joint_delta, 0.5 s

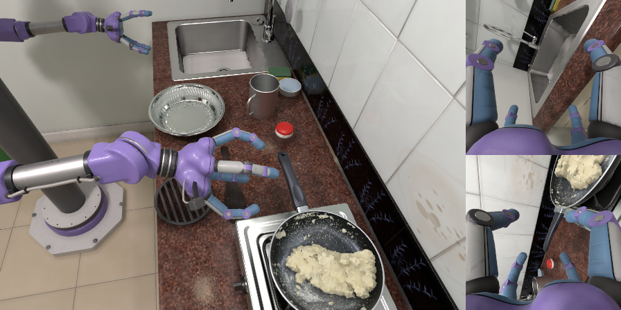R joints 15 58 79 -140 33 28, 753 -723 1080, 92 -21 -34, -18 54 -82, 128, tips 0 -76 179, 71 0 179, 0 71 179, -71 0 179. L joints -18 19 112 44 -18 54, 617 284 905, 96 -21 -20, -27 -91 -32, 195, tips 0 110 179, 110 0 179, 0 -110 179, -110 0 179. Camera 581 -1064 1634, 20 59 -78, 95 -31 2

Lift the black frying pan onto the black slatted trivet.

R525445460483418341486t500506500i499500500m500498500r501500500 L500500500501500499500
